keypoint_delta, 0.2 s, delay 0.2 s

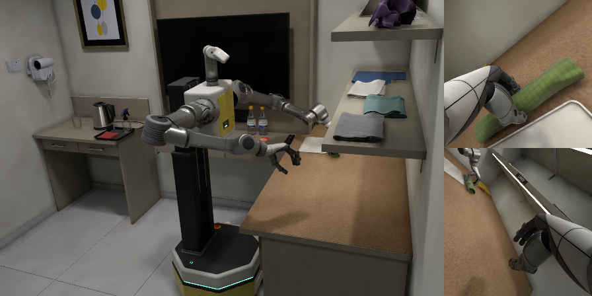R 235 677 1477, 52 85 -5, 78 -45 44, 40, tips 14 22 134, 25 78 135, 6 79 136, -11 79 131. L 616 864 2141, 3 100 -1, -93 3 37, 38, tips 13 -19 135, 25 -73 136, 7 -73 136, -12 -71 132. Base. Camera 887, -2 36 93, 100 7 0

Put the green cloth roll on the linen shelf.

R500500500t500500500i500500500m500500500 L500469499515499494487500505t502483497i499507498m500504499r500505499 B500500500
